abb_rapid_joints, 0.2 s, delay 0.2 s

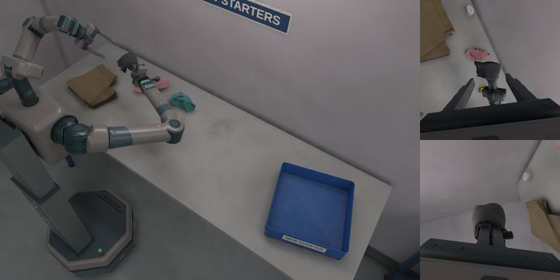R joints 70 35 -81 104 78 0 107, 678 83 331, 38 93 3, -34 16 -93, 4. L joints 99 40 -63 126 79 -95 151, 583 121 453, 59 -25 -77, 71 -30 64, 90. Torso joints 756. Base. Camera -326 -1199 1565, 51 36 -78, 59 -81 2
T_ROB_R: MoveAbsJ [70.1,34.6,-81.3,103.9,78.1,0.4,107.1], vmax, fine, tool0;
T_ROB_R: g_MoveTo 4.3;
T_ROB_L: MoveAbsJ [98.6,40.2,-62.7,126.2,79.0,-94.5,151.1], vmax, fine, tool0;
T_ROB_L: g_MoveTo 89.6;
Set_torso [755.5];
Set_base [0.0,0.0,0.0];

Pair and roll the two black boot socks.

T_ROB_R: MoveAbsJ [69.1,34.5,-80.7,103.8,82.2,1.8,122.0], vmax, fine, tool0;
T_ROB_R: g_MoveTo 0.0;
T_ROB_L: MoveAbsJ [98.6,40.2,-62.7,126.1,79.1,-94.5,151.1], vmax, fine, tool0;
Set_base [0.0,-0.1,0.0];
